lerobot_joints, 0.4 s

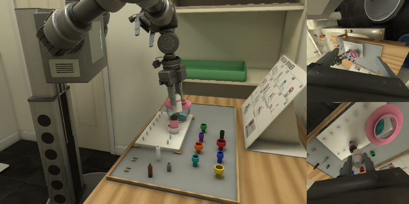R joints 122 34 -127 124 -63 4 -150, 476 -265 148, 13 -4 -99, 59 81 5, 32. L joints 160 -17 146 140 71 34 157, 340 136 331, -6 -59 -80, 51 67 -53, 110. Torso joints 690. Base. Camera 420 -1072 440, -3 94 -35, 100 3 -2
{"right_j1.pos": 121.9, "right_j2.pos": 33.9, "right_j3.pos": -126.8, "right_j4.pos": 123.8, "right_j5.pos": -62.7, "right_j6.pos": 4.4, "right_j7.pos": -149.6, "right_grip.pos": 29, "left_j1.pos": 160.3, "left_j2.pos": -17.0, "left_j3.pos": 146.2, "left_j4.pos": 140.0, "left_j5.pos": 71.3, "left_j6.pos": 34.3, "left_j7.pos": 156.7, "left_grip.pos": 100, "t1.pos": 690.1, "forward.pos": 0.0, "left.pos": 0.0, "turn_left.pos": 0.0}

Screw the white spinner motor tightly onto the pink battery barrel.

{"right_j1.pos": 121.8, "right_j2.pos": 35.6, "right_j3.pos": -126.8, "right_j4.pos": 127.1, "right_j5.pos": -63.2, "right_j6.pos": 2.8, "right_j7.pos": -148.3, "right_grip.pos": 20, "left_j1.pos": 160.3, "left_j2.pos": -17.0, "left_j3.pos": 146.2, "left_j4.pos": 139.9, "left_j5.pos": 71.3, "left_j6.pos": 34.4, "left_j7.pos": 156.8, "left_grip.pos": 100, "t1.pos": 689.6, "forward.pos": 0.0, "left.pos": 0.0, "turn_left.pos": 0.0}
